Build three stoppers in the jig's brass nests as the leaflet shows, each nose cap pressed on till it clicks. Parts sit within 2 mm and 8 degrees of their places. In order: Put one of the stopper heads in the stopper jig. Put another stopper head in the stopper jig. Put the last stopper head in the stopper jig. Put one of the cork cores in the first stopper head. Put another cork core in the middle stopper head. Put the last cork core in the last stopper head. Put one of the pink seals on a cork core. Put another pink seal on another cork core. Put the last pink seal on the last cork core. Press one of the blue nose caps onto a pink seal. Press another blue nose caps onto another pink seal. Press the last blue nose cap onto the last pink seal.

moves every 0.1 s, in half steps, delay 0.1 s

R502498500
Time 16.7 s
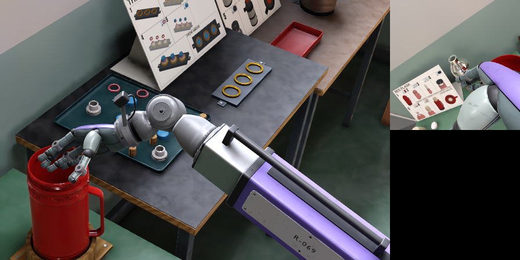C540 R454716476441538429437533570093t515490622i521603619m504605623r487605619l472601598e524697478

B502496500
B506487500
B512474500
B518462500
B523453501
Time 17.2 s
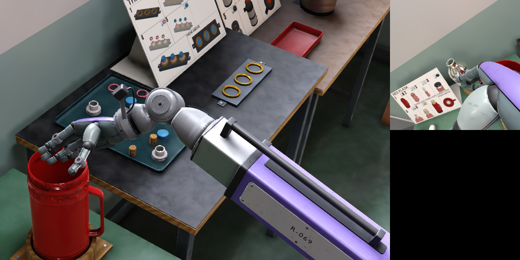C540 R453716486440538429437533571093t515490622i521603619m504605623r487605619l472601598e522697489

B525447501
B526444500
B526444500
B524449500
B520457501
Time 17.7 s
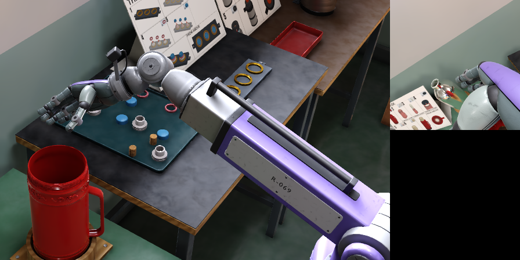C540 R447716517441538429437533570093t515490622i521603619m504605623r487605619l472601598e516697519

B515467501
B510480500
B504492500
hold
hold
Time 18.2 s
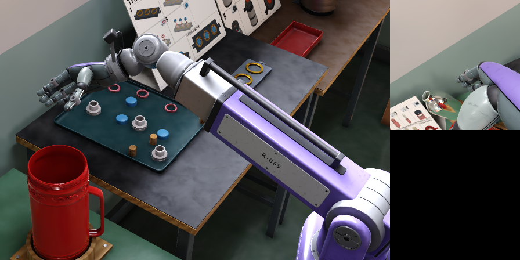C540 R445716526441538429437533570093t515490622i521603619m504605623r487605619l472602598e514697529

hold
hold
R502498500m500498500
Ri498500500m500480500r500490503l500497501
Ri496500500m500457492r500466500l501481506
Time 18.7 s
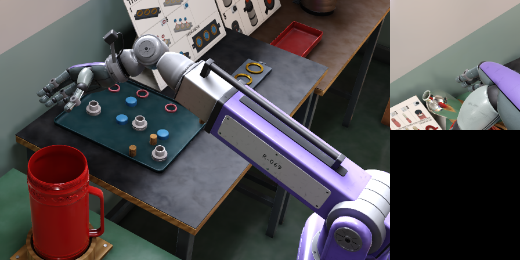C540 R445716526441538429437533570093t515490622i521603619m504601623r487604620l472601599e514697529

Ri495500499m502440473r502438482l505453501
Rm502453468r503441465l509438479
Rm502475476r504460459l509451470
Rm501492489r503485473l507475472
Rm501496492l503494485
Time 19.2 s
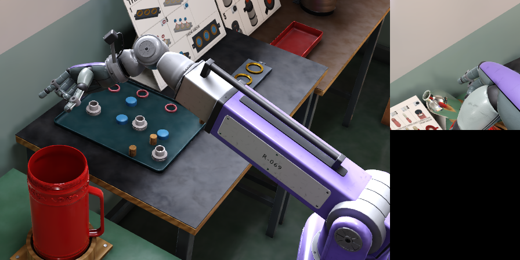C540 R445716526441538429437533570066t515490622i516603619m506539593r491533583l480534578e514697529

Rt500501500i500499500r500498495l502498493
R510510510510496500500t500504500i499496501m500498496r500499497
R521524522524490499500t500508500i499493502
R530534531535486499500t500510500i499491503
R532534530536484499500t500511500i500493502
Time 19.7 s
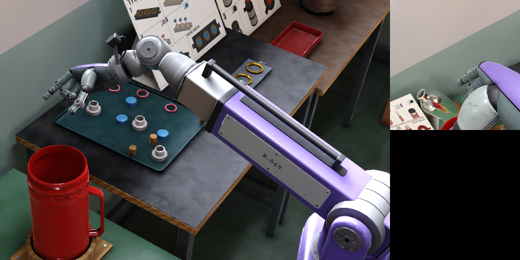C540 R448721530445548432433523570054t515497622i515597620m506536587r491531578l482532571e516699531

R532534530536484499500t500511500i500493502
R533536532536484497500t500511500i500492501
R535536532536484497500t500510500i500490501
R537536532536482497500t500507500i500490501
R536534530534482497500t500506500i500491501
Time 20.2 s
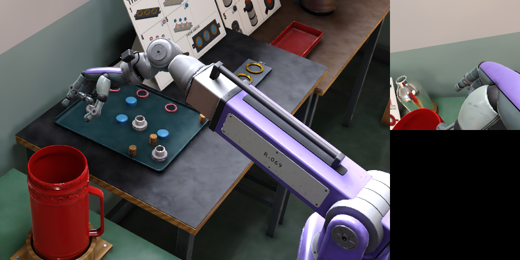C540 R457731538455568443423503564033t515512622i515584623m506536587r491531578l482532571e522703536

R537536532534482496500t500504500i500491501
R539536531536482495500t500504500i500495500
R539536531535482493500t500505500i500501500
R539532531533482494500t500499500i500500499
R539534533533480494500t500500499i500498500
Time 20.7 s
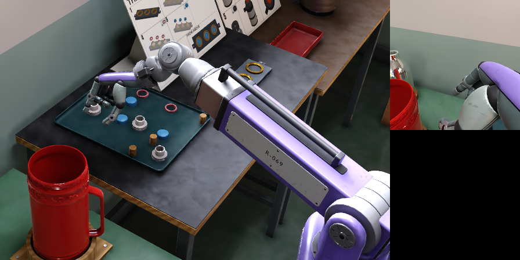C540 R467741548467586461413488548024t515518622i515577623m506536587r491531578l482532571e527707539

R541534533533478494500t500501500i500501500
R541534533533478494500t500503500i500499500
R541532531533480494500i500498500
R543530530533480494500
R542530529533478492500
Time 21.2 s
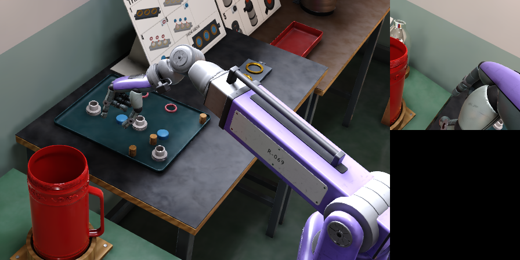C540 R477749556476595480406482529020t515520622i516575623m506536587r491531578l482532571e533711543

R543530530531478492500
R543530530531476492500
R543530530531476492500
R545528530531476490500
R544528528531478490500
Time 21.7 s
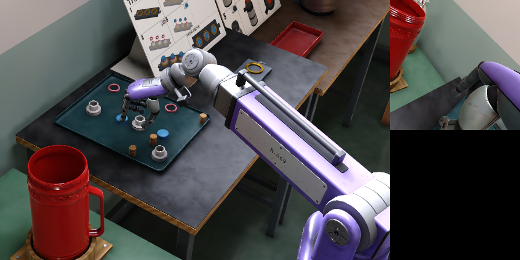C540 R489758565485599505401485502020t515520622i516574623m506536587r491531578l482532571e539714546

R544528528531476490500
R544526528531476490500
R544524526528476488500
R544524526528476488500
R537522521525478491500
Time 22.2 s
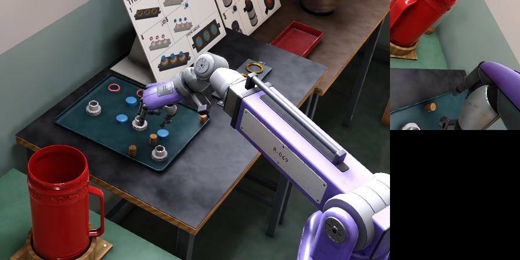C540 R500765573490596528402496478020t515520622i516574623m506536587r491531578l482532571e546718548

R530516517519482492500
R525510513515486493500
R523510512513486493500
R516506509509490496500
R509502504
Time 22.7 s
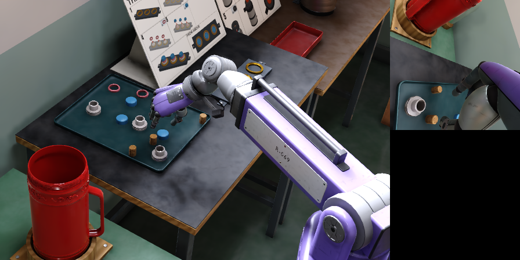C540 R505767576490592537406503467020t515520622i516574623m506536587r491531578l482532571e549720549

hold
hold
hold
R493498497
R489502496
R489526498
